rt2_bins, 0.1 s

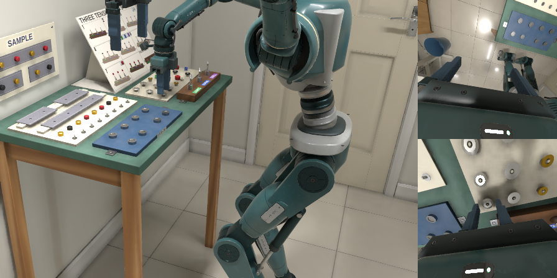R 471 -31 896, 0 0 -100, -3 -100 0, 36. L 333 464 1205, 0 0 -100, 0 -100 0, 110. Base. Camera -126 1332 1466, 26 -85 -45, -95 -32 5

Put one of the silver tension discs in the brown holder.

0 128 128 126 128 128 128 172 128 128 128 128 128 128 0 128 128 128
